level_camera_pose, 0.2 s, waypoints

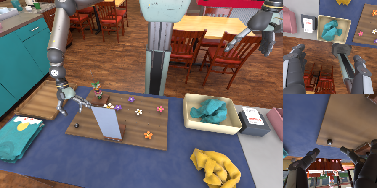R -394 623 453, 17 87 -46, 96 -3 28, 56, tips 0 -38 145, 23 102 129, 0 36 146, -23 103 129. L 449 279 533, 0 100 0, -99 0 10, 126, tips 0 76 145, 23 -74 147, 0 -74 147, -23 -74 147. Base. Camera 718, 0 72 69, 100 0 0
R401656363517587454596497528056t500500500i500500500m500500500r500500500 L612570383500600500401500510126t500500500i500500500m500500500r500500500 B500500500

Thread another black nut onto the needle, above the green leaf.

R404661356516587454596497528057t500499500
